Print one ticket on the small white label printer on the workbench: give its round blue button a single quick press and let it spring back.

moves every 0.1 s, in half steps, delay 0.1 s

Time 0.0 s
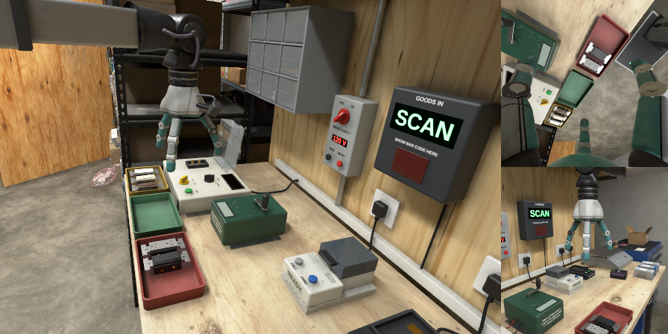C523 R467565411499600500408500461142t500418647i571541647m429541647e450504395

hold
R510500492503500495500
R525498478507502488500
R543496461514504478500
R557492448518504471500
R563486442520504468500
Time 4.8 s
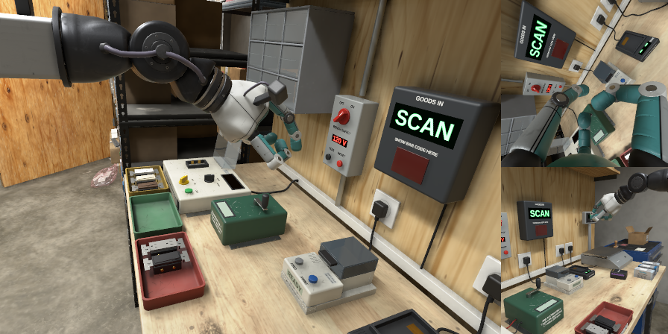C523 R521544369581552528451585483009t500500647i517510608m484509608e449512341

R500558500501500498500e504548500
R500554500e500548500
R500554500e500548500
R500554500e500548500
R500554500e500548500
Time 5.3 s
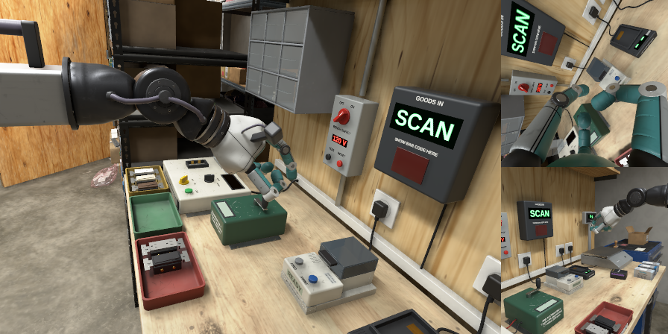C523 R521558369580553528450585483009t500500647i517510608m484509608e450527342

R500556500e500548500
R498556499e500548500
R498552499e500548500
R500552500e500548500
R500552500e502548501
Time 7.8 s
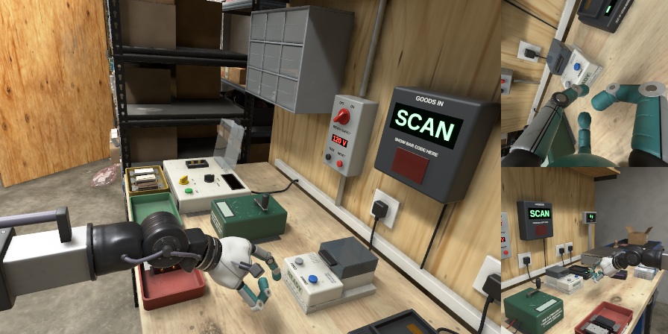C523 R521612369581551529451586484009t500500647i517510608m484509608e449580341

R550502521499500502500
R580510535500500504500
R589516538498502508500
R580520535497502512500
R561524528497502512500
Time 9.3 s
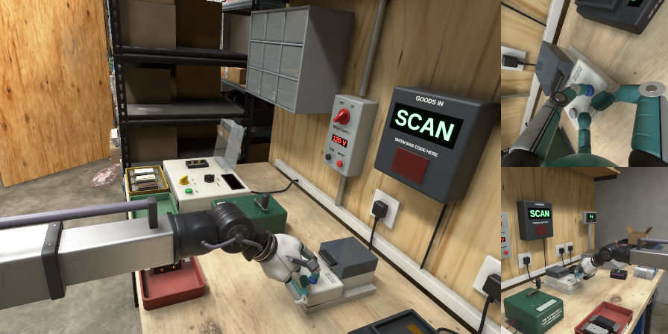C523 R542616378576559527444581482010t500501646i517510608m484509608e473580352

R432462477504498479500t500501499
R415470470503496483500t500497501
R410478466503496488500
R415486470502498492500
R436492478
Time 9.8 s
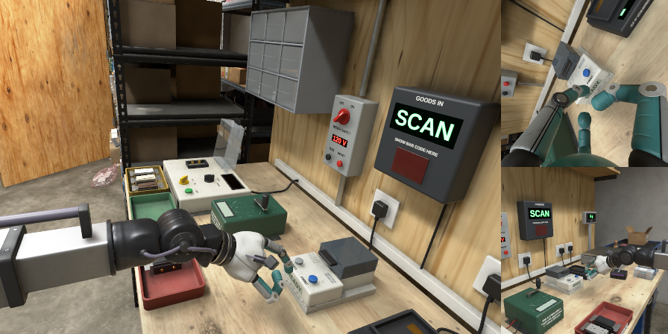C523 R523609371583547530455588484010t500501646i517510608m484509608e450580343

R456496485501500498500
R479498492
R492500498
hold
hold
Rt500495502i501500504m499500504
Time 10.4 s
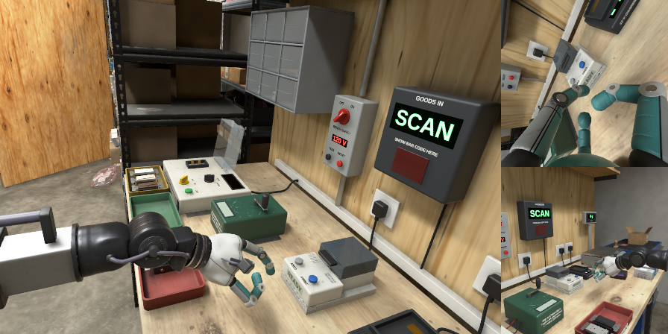C523 R518609369583547530456588484010t500501646i517510608m484509608e444580340

Rt500476507i508505521m492505521
Rt500451508i529517537m471517537
Rt500434501i543525534m457525534
Rt500442494i546526518m454526518
Rt500463492m470517503
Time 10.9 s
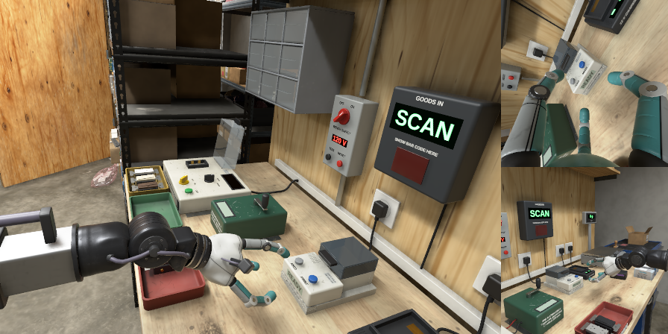C523 R518609369583547530456588484097t500444654i549528647m451528647e444580340

Ri514508498m485509498
hold
Rt500498499
hold
hold
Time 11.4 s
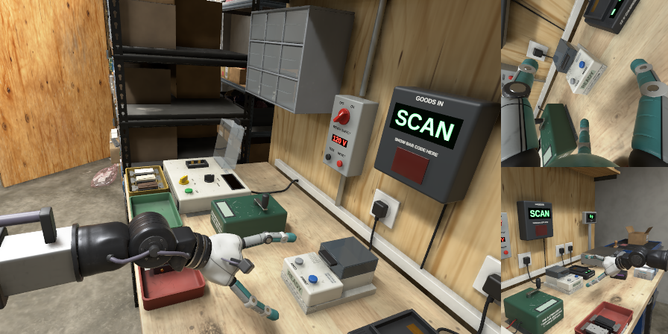C523 R518609369583547530456588484142t500418647i571540647m429541647e444580340

hold
hold
hold
hold
hold
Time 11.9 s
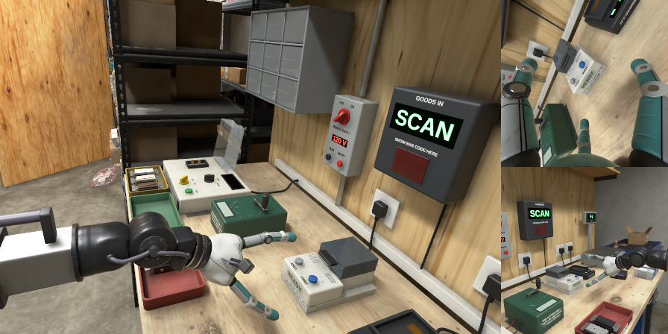C523 R518609369583547530456588484142t500418647i571541646m429541647e444580340

hold
hold
hold
hold
hold
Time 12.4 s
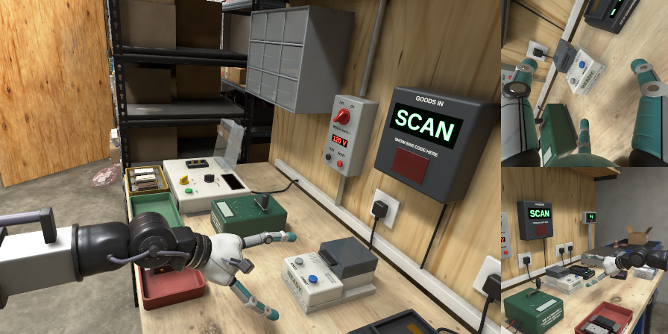C523 R518609369583547530456588484142t500418647i571541646m429541647e444580340

done
